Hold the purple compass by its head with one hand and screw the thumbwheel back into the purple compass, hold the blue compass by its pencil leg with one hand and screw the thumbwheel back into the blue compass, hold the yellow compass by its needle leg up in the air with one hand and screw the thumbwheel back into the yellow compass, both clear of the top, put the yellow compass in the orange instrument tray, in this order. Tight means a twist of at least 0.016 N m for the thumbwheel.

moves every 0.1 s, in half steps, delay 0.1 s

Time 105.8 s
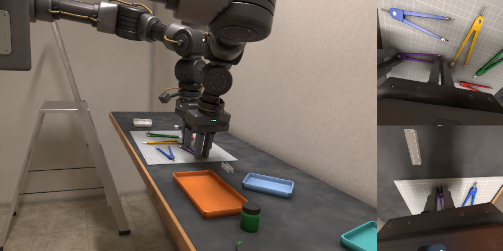C512 R508566440491598516414500450014e516479371 L498564464500600500467500594006e450475493

L499500501500622500500
L500500500500628500500e505464491
L500500500500628500500
L500500500500630500500
L500500500500628500500
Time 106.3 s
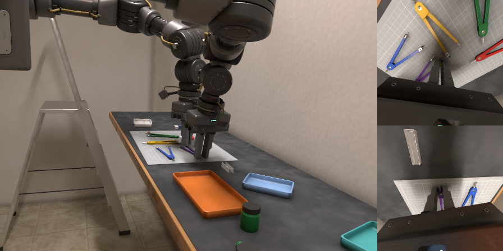C512 R508566440491598516414500450014e516479371 L498564464500600500566500575006e450468492

L501500501501628499500e502480491
L501500501501628499500e503488494
L500500500500630500500e501500499
L501500499500630500500e501502499
L501500499500630500500e500502497
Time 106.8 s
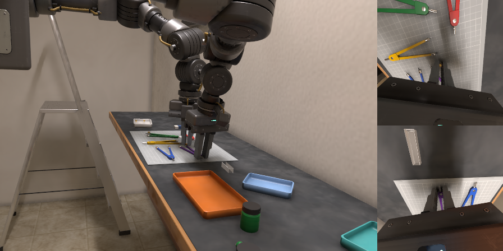C512 R508566440491598516414500450014e516479371 L498564464500600500597500474006e451464490

L501500499500628500500e501502499
L501500499500628500500e501502499
L501500499499630499500e500500503
L500500500499630499500e499498504
L499500499500630500500e500502500
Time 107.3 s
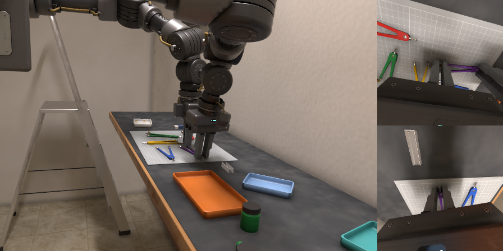C512 R508566439491598516414500450014e516479371 L499564464500600500519500402006e451465490

L499500499500630500500e501498499
L500500497500630500500e501500499
L500500497500622500500e501502501
L500500500500580500500
hold
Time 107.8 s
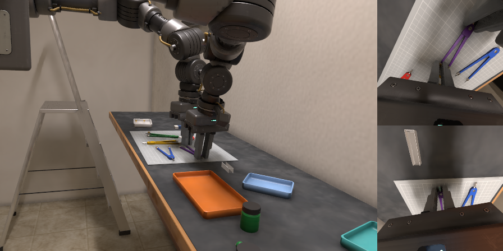C512 R508566439491598516414500450014e516479371 L499564464500600501423500436006e451465490

L500500500
hold
hold
L499500499500502500510
L499500499499502501507
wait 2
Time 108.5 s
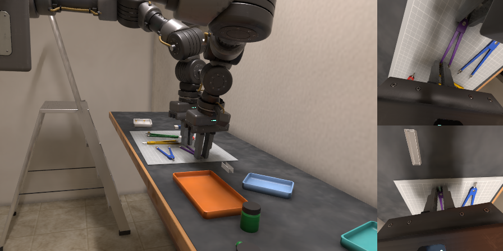C512 R508566440491598516414500450014e516479371 L498564464500600500419500442013e451464490

L501500501500472500500
L501500501501424499500
L500500503501388499500
L500500503500374500500
L499500501500370500500
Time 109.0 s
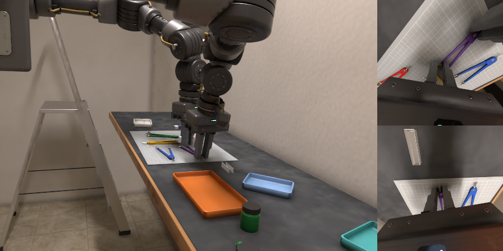C512 R508566440491598516414500450014e516479371 L499564464500600500450500413013e451468491

L499500501500370500500e496522507
L499500501500370500500e499510504
L499500501500372500500e501502501
L497500500500370500500e500500503
L499498499500370500500e503498500
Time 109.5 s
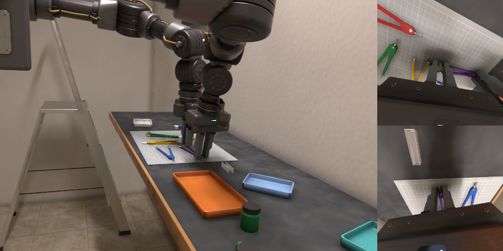C512 R508566440491598516414500450014e516479371 L499564464500600500556500417013e450472493

L500500500500372500500e500498500
L500500500500372500500e500500500
L499500499500372500500e500502500
L499500499500372500500e501500499
L500500500500372500500e503500497
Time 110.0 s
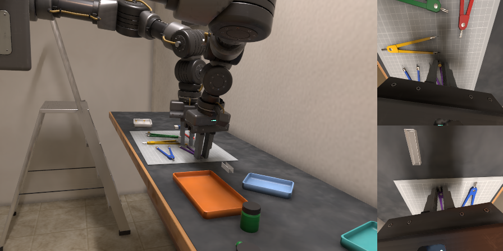C512 R508566440491598516414500450014e516479371 L498564464500600500599500515013e450472493

L500500500500370500500e503500497
L500498500499370501500e501502499
L500498500499372501500e501504499
L500500500500370500500e501504499
L499500499500370500500e497502503
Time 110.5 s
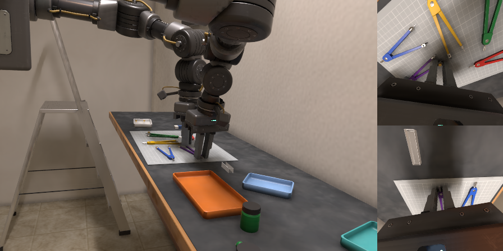C512 R508566440491598516414500450014e516479371 L498564464500600500530500595013e450473493

L499500499500396500500
L499500501500446500500
hold
hold
hold
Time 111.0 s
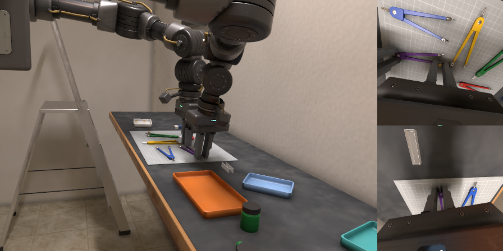C512 R508566440491598516414500450014e516479371 L498564464500600500462500592013e450474493

L500500500500500500486
hold
hold
hold
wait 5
L500500500500508500500
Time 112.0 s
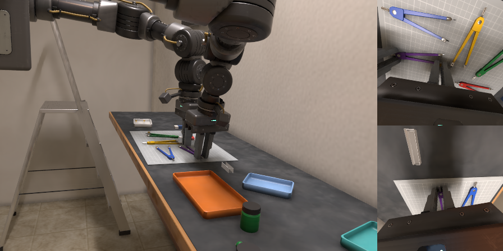C512 R508566440491598516414500450014e516479371 L498564464500600500462500593006e450474493

L500500500500546500500
L500500500500588500500
L499500501500610500500
L499500501500616500500e507468493
L500498500500618500500
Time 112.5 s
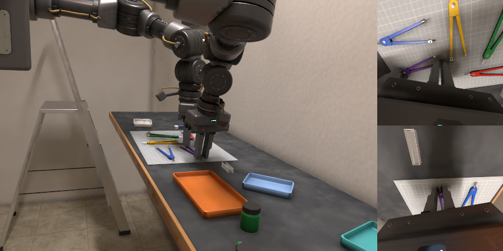C512 R508566440491598516414500450014e516479371 L498564464500600500521501598007e450471493

L500498500501618499500
L500500500500618500500
L500500500500618500500e504490496
L500500500500618500500e501500499
L500500500500618500500e500502500
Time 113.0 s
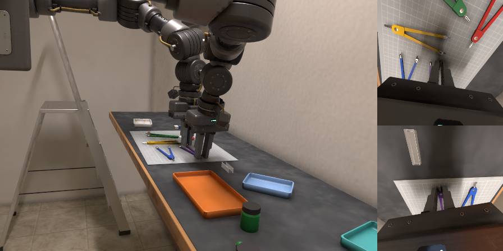C512 R508566440491598516414500450014e516479371 L498564464500600500594500533007e451465490

L500500500500618500500e501500499
L499498499500618500500e501496499
L500500500500618500500e501498499
L500502500500618500500e500504500
Re500498500 L500500500499620499500e499500504
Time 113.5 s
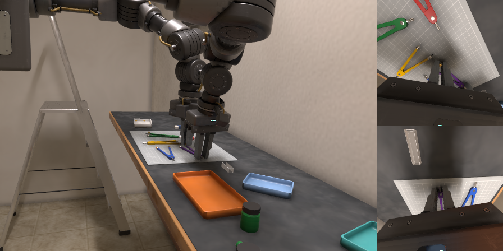C512 R508566440491598516414500450014e516479371 L498564464499600500577501437007e451465490

L500500500499610499500e500500506
L500500500500572500500
L499502499500530500500
hold
hold
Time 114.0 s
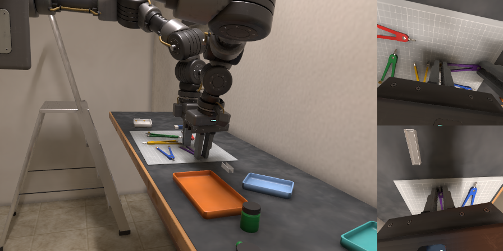C512 R508566440491598516414500450014e516479371 L498564464500600500525500403006e451465490

L500498500500500500510
L500498500500500500508
hold
L500500500
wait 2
L500498500
L500484500
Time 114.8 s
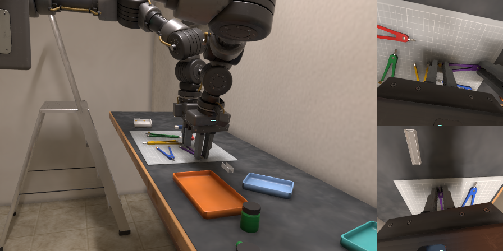C512 R508566440491598516414500450014e516479371 L498564464500600500525500403014e451464490

L497466503500496500500
L487456523500486500500
L474456550500476500500
L459470579500464500500
L449488596500454500500
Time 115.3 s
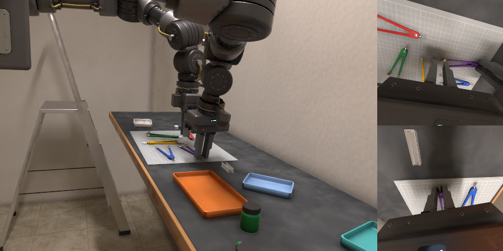C512 R508566439491598516414500450014e516479371 L496556468500600500533500406014e449459497

L443498605500446500500
L443500605499442501500
L443500602499438501500
L443500602500438500500
L443502602501438501500
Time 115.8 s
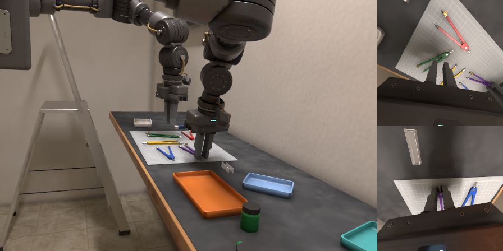C512 R508566440491598516414500450014e516479371 L482555493500600499572499431014e436459523

L443502602500438503500
L445500601499438501500
L446498602500438500500
L445500604500442500500e425498559
L445500604501446501500
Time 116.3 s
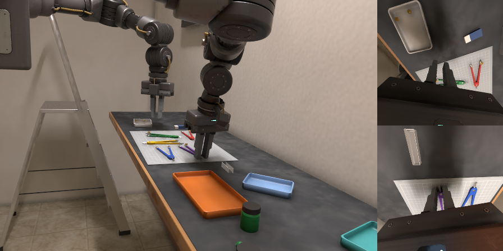C512 R508566440491598516414500450014e516479371 L468555519500600500598500478014e418461542

L449504596501454501500
L456508582500464500500
L466514559500476500500
L478516539500484500500
L491512519
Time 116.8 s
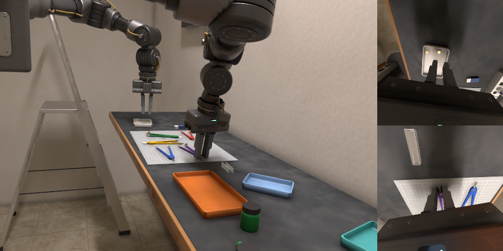C512 R508566440491598516414500450014e517479371 L456556541500600500599500515014e402462553

L496506507500496500500
hold
L500500500
hold
hold
hold
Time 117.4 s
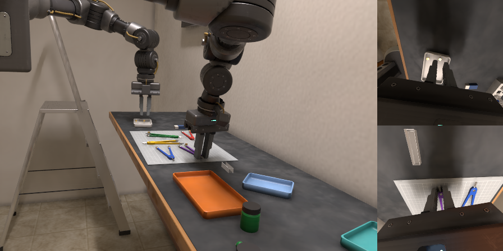C512 R508566440491598516414500450014e516479371 L455558543500600499598500519014e401463553

R500500500500500500514
hold
hold
hold
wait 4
R500494500499496499500
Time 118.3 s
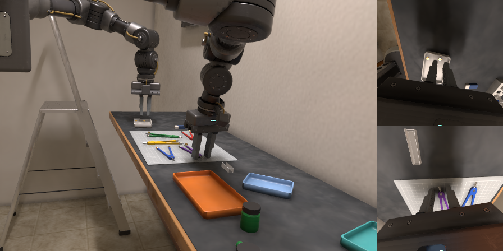C512 R508566440491598516414500450028e516479371 L455558543500600499598500519014e401463553

R499480499497490497500
R494472500493472493500
R489472501485450489500e494456551
R489480501484448488500e492452557
R494490500491470492500e495472533
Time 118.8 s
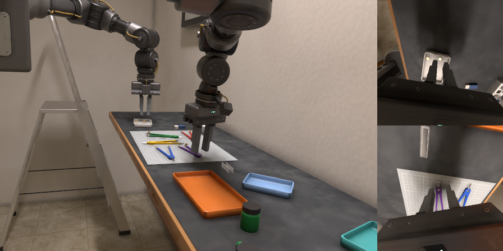C512 R507561440493600507428500430028e516474376 L455558543500600500598500519014e401463553

Re497490506
hold
hold
hold
hold
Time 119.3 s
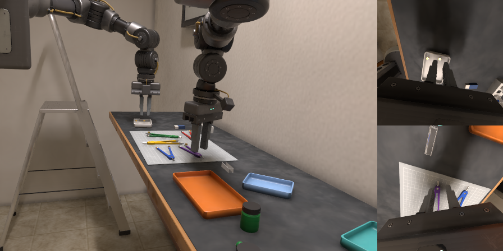C512 R507560439495600505434500425028e515470380 L455558543500600500598500519014e401463553

hold
R499500501
hold
hold
hold
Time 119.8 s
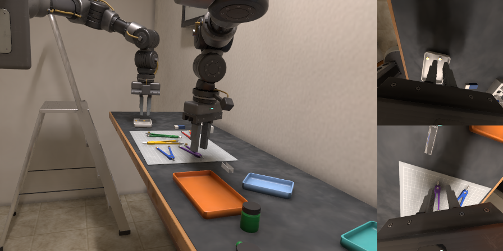C512 R507560440495600505434500425028e515470380 L455558543500600500598500519014e401463553

R490494499494470492484e493466529 Le499500501
R483492498488440481500e486452552
R479488500486424474500e485454556
R479490500489422474500e483466546
R483490498493422472500
